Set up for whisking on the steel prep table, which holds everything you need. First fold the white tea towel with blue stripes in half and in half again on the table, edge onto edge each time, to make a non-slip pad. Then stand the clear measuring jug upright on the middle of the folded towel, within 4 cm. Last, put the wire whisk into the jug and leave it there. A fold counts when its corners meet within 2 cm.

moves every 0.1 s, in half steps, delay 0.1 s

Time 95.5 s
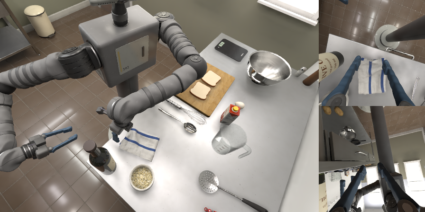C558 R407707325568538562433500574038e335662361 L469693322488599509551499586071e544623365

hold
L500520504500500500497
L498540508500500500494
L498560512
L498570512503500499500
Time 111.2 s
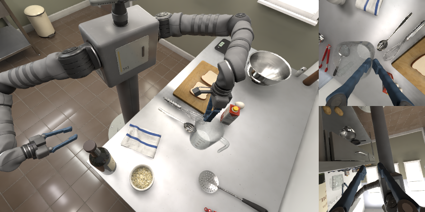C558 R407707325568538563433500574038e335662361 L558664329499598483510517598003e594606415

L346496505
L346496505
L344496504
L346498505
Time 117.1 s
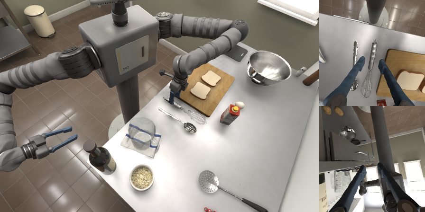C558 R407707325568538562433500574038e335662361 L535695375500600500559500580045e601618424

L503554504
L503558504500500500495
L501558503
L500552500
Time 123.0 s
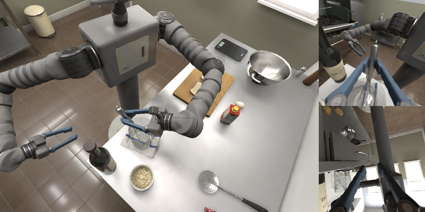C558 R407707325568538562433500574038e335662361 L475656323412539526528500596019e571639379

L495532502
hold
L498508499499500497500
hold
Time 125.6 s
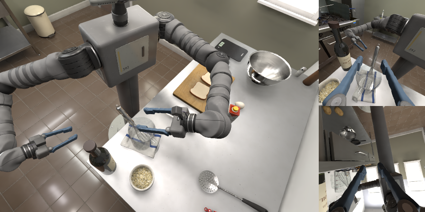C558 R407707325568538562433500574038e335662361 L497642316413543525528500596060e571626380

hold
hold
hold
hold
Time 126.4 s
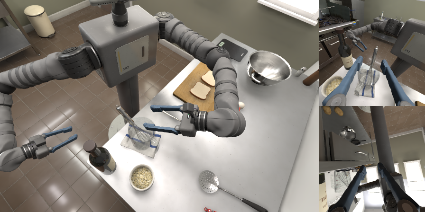C558 R407707325568538562433500574038e335662361 L500638315413543526528500596060e571623380

hold
hold
hold
hold
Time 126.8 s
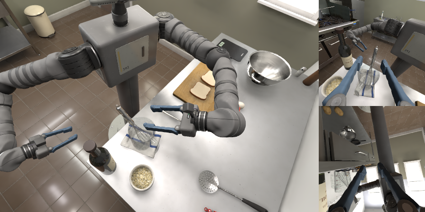C558 R407707325568538562433500574038e335662361 L500638315413543526528500596060e571623380

done
